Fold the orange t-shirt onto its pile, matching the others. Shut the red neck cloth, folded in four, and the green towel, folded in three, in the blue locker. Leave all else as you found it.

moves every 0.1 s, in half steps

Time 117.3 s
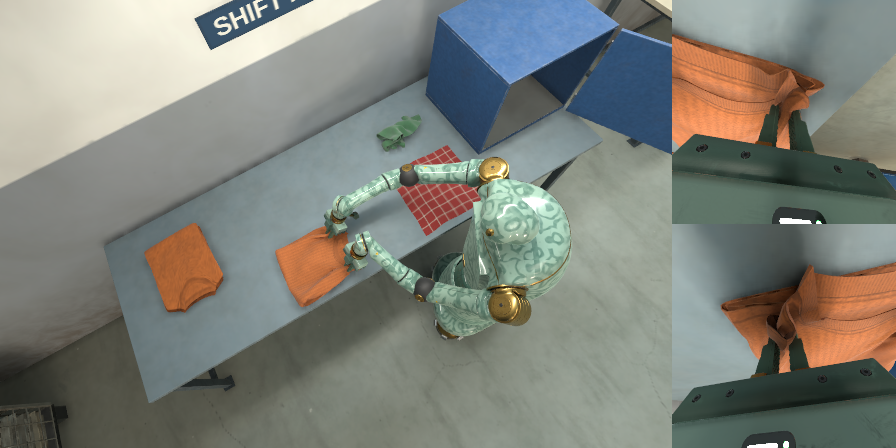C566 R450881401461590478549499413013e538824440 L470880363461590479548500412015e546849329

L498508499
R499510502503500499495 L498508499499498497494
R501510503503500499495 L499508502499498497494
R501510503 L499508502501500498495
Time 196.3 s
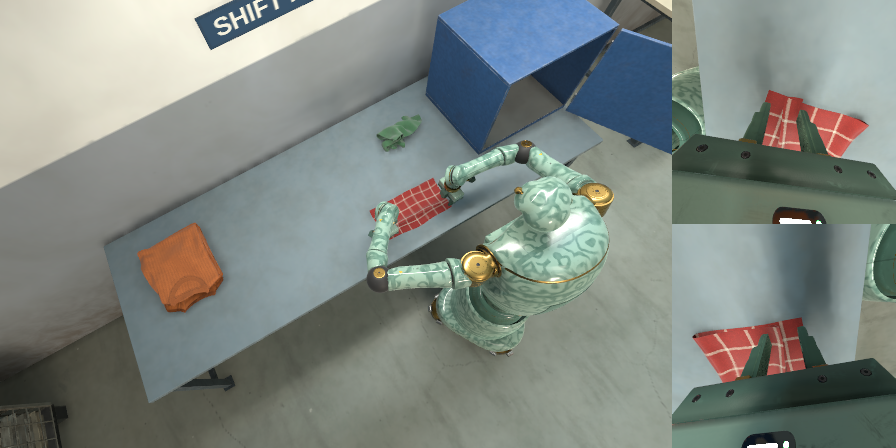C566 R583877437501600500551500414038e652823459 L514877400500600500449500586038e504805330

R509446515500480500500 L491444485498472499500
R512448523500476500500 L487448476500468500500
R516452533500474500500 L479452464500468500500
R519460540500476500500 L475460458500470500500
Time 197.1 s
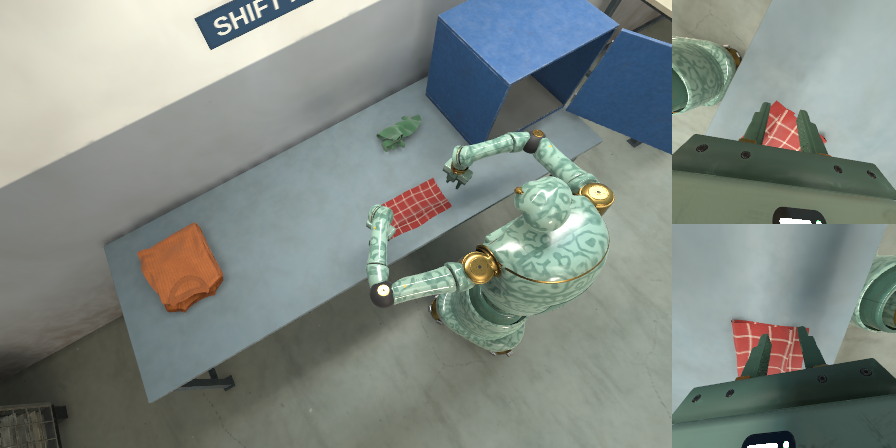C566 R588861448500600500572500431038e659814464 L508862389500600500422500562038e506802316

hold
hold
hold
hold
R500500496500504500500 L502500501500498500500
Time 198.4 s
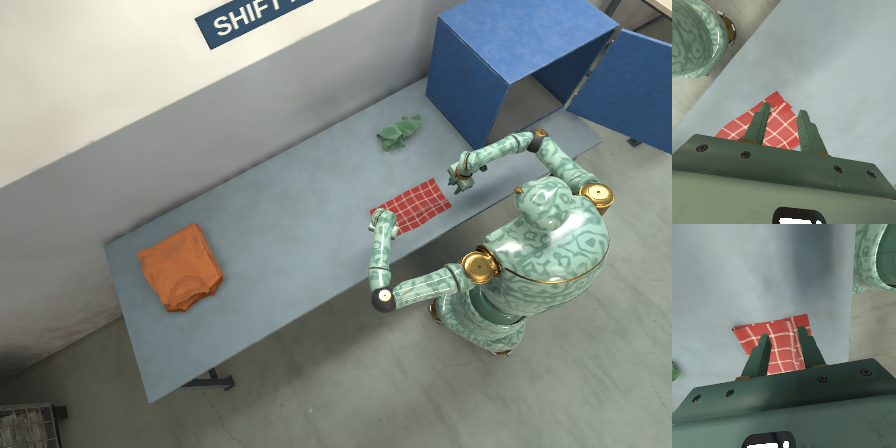C566 R588862442489599503542507409038e662815465 L510862391499599511409495541038e507802312

R498500486501530512500 L506502505508480497500
R498502486501532512500 L508502506507482499500
R499502487500532509497 L508502506509482500500
R499502487500532509500 L508502506510480498500
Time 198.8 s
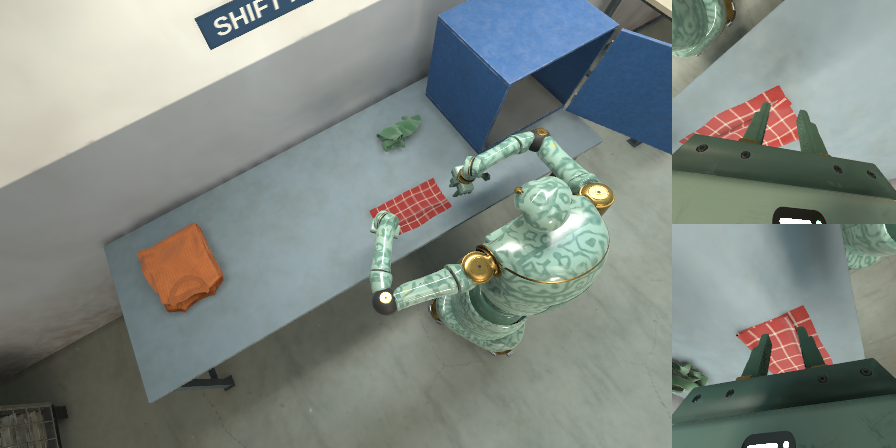C566 R588862440484598507521510403037e663814465 L512862392499599516405494529038e508803310

R498502486500530509500 L507502503509480500500
R497504488500530509500 L507502503509480500500
R496504489500530509500e498506499 L506502505510480498500
R498504490500530509500 L506504505510482498500
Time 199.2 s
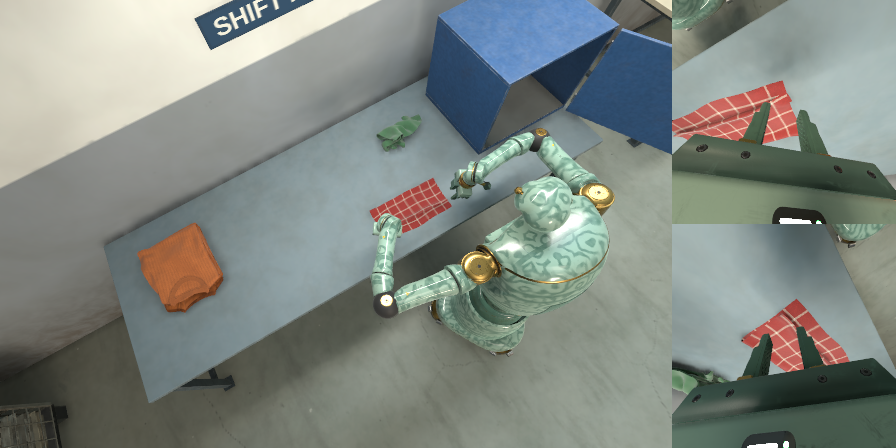C566 R587863437478597512495511401035e662814465 L513863393496597523401493512038e509803308

R498504490500530511500 L506504505509482500497
R497504492501530512500 L506504505509480500500
R498504490500530509500 L506504505509480500500
R495506491500532509500 L507506503509480500500
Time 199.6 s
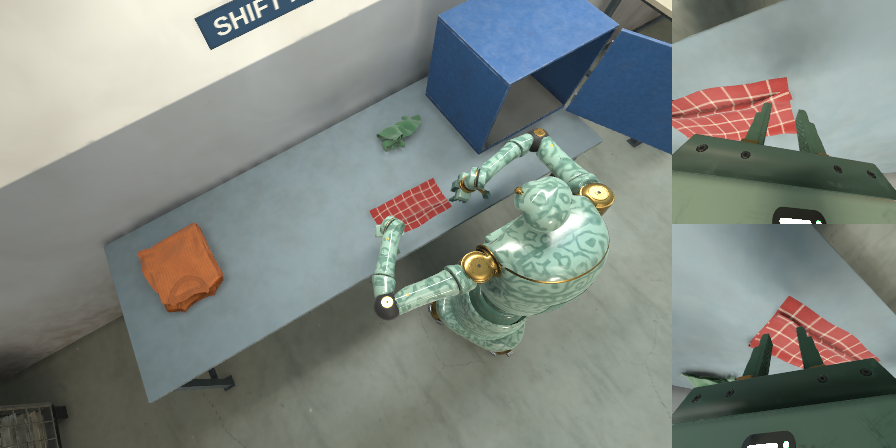C566 R586864435474595518472511405035e661814465 L515864394493595529400493497035e509804307

R495506491500532509500 L506506505509480500500
R495506491502530510500 L506506505510480498500
R496508494502530510500 L506506505510482498500
R496508494500530509500 L505508504509482500500
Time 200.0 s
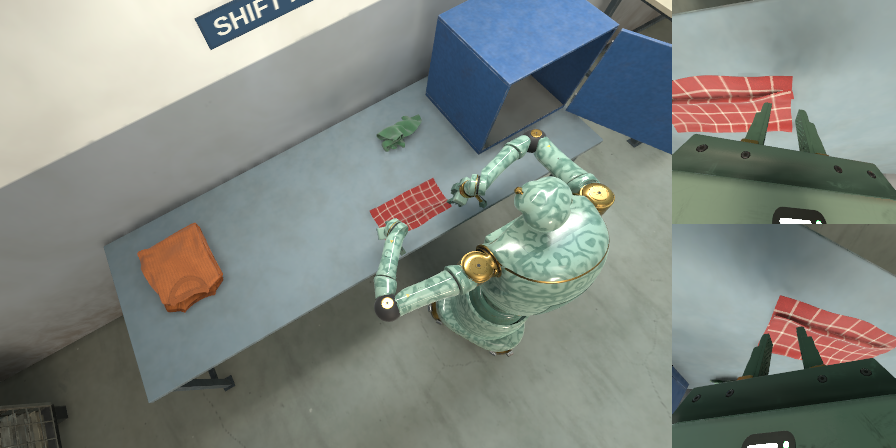C566 R585866434473593525450509414035e658813464 L516866396489593534402495483035e510804306

R496508494500530509500 L505508504509480500500
R495508496500530509500 L506510505509480500500
R495510496500530509500 L507510503509480500500
R495510496500532509500e483506490 L507510503509482500500
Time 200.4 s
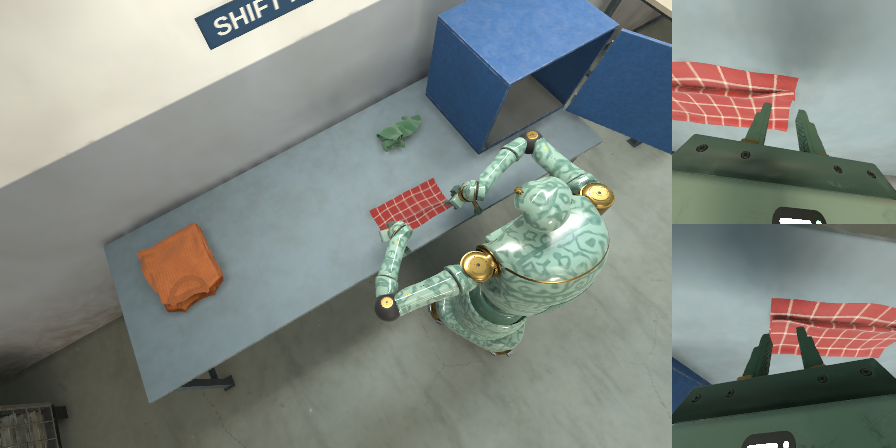C566 R584868433473591532431505428035e654812462 L517868397484591538405497468035e510805306

R495510496502532510500 L505510504510482498500
R493512497502530510500 L506512505509482500500
R495518498501526507500 L505518504507482499500
R496534498502522505500 L505534504504486500500
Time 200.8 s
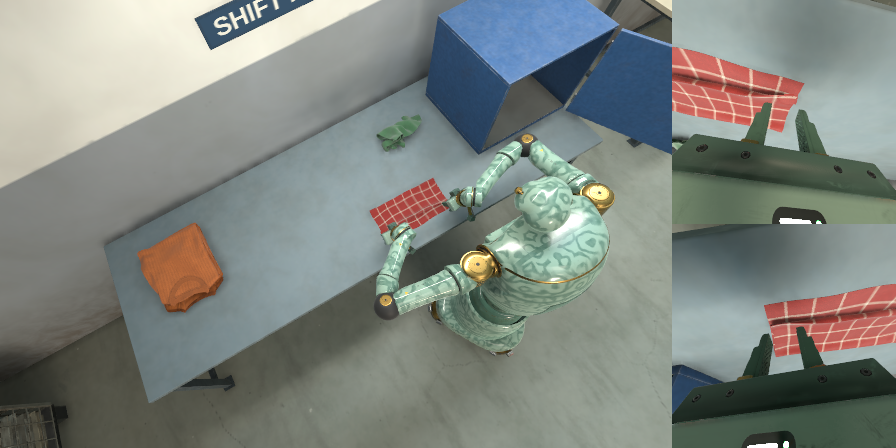C566 R582872432475589539417501444035e650813460 L518872398480589541410500455035e509805307

R495548498503518503500 L505548504504490502500
R496544498502512501500 L503544503
R499530497502506501500 L501530503502498501500
R501514498 L502514501502498501500
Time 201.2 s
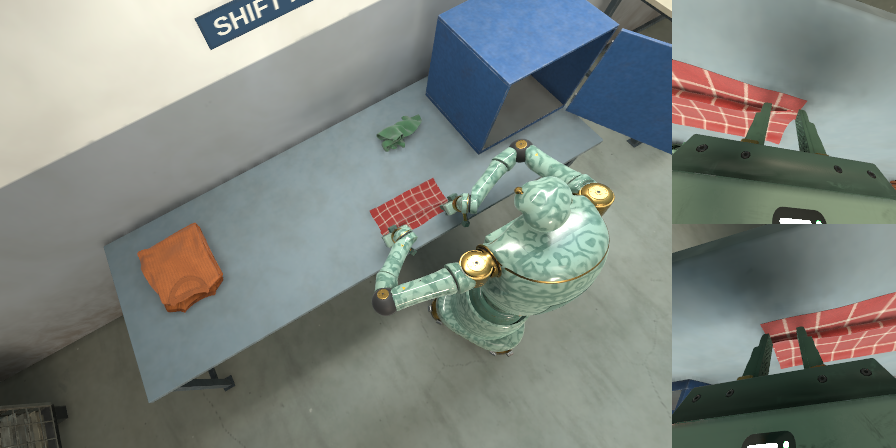C566 R582880432477588542413501451035e647818457 L518880399478588542412500452035e508807311

hold
hold
hold
R498500499 L499500502
R496504498500502500500 L499504506
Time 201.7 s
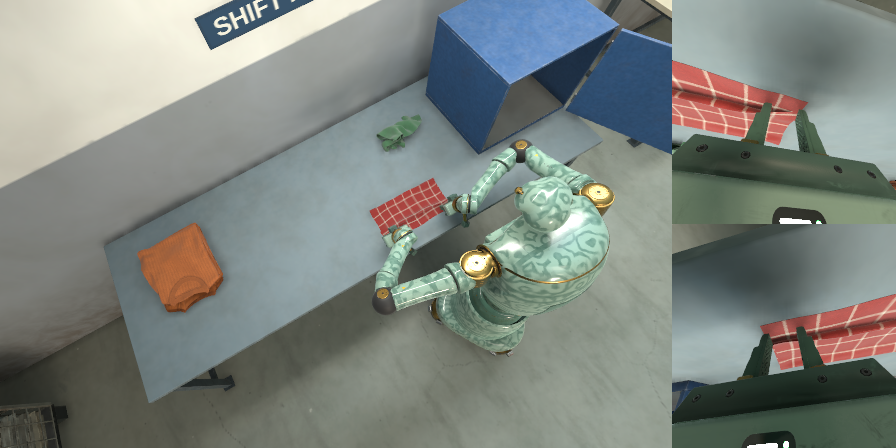C566 R581880432477588542413500451035e647819457 L518881399477588542412500452035e508807311

R496510498 L499508506
R496512498 L498510505
R498512499 L500510504
R501508498500500500497 L502508501
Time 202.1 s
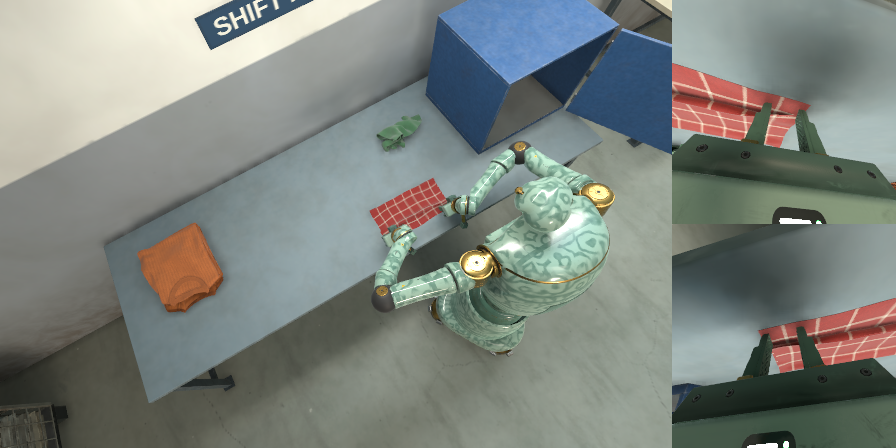C566 R581882432477587543413501452033e646820456 L518883400477588542412500452035e507808314

R501508498498500499509 L500506500
R500506500 L500506500498500499497
L501506498498500499509
hold
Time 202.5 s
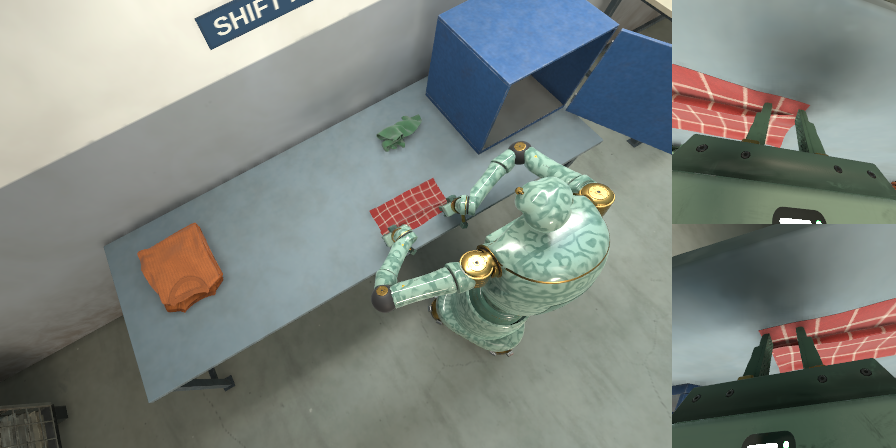C566 R581882432477588542413501452034e646820456 L518883400477588542412500452034e507808314

R500504500500500500495 L500506500500500500495
R498504499 L502506501
R496504498500500500494 L504504502498500499494
R495504496 L504504502
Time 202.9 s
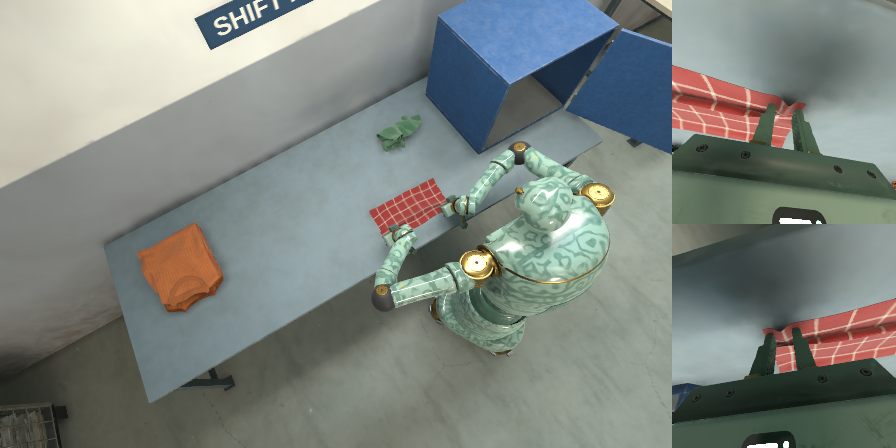C566 R580882432477587543412501452024e646820456 L519883401477588542412500452024e507808314

R495504496498500499495 L504504502501500498495
R496504498 L506504501
R496504498499500502496 L506506501498500499495
R495504498
